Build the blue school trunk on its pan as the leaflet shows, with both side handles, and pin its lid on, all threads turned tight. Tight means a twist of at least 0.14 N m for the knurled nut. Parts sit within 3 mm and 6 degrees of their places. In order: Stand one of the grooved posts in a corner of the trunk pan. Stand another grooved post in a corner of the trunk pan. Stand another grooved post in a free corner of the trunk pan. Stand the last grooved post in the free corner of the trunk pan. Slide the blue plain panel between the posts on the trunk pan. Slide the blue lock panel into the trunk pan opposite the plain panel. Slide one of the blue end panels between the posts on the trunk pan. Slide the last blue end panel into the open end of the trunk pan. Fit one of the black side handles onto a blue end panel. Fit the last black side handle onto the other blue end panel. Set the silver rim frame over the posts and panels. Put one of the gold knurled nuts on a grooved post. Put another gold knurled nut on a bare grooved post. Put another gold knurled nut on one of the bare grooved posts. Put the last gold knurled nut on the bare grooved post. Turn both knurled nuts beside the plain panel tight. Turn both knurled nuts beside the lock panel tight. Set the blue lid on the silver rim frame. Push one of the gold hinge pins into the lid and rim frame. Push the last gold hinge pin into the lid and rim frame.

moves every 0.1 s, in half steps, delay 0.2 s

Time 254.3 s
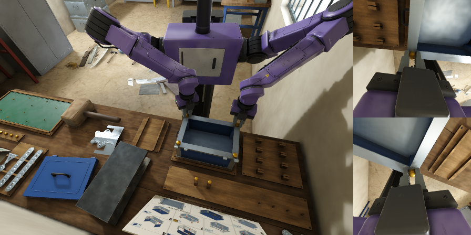C552 R507661381500600500406500465018e439558393 L565661366500600500406500533018e629559394

hold
hold
L500502500
R501502502
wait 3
R501502502502528499500 L500502500500528500500
R501502502502550499500 L500502500500550500500e520524492
R500502500500550500500 L500502500500550500500
hold
L500502500500516500500
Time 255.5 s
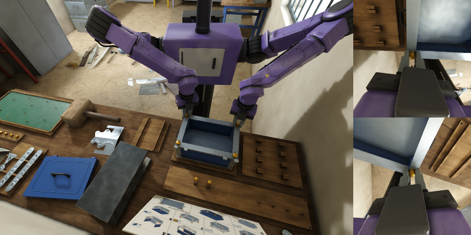C552 R507661381500600500403500475018e440557393 L565661366501600500410501543018e630560394

R500500500500506500500
hold
hold
R500500500500528500500 L500502500500528500500
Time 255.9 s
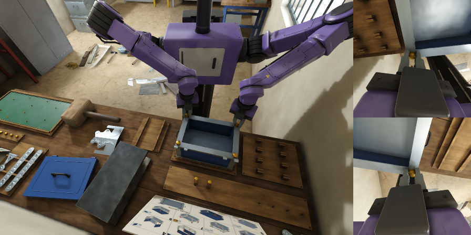C552 R507661381500600500401500488018e442555394 L565661366500600500416500555018e632562393

R500500500500552500500e519482513 L500502500500552500500
R500500500500552500500 L500502500500552500500
hold
hold
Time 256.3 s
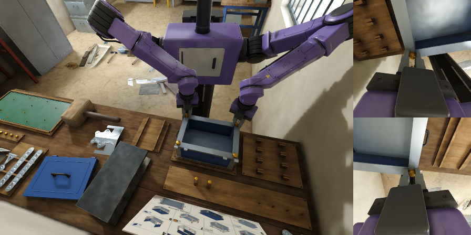C552 R507661381500600500400500499019e443554395 L565661366500600500423500563018e632563393

hold
hold
hold
R500500500500466500510 L502502499500466500510
